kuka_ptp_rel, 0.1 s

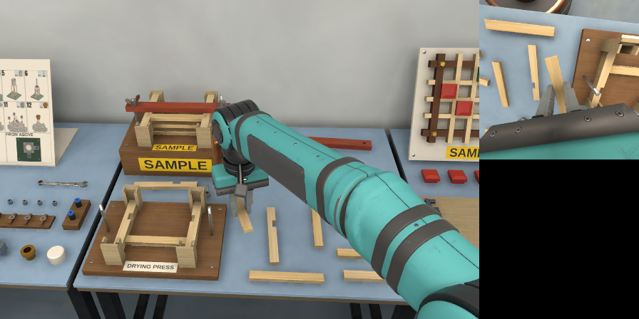R joints -22 -12 117 0 75 11, 487 172 109, 0 -1 -100, -19 98 -1, 19. Camera -200 213 802, 78 -5 -63, -8 -100 -2

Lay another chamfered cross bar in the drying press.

PTP_REL {A1 -1.83, A2 1.29, A3 -2.29, A4 -0.07, A5 0.97, A6 -5.65}
GRIP(11.0)
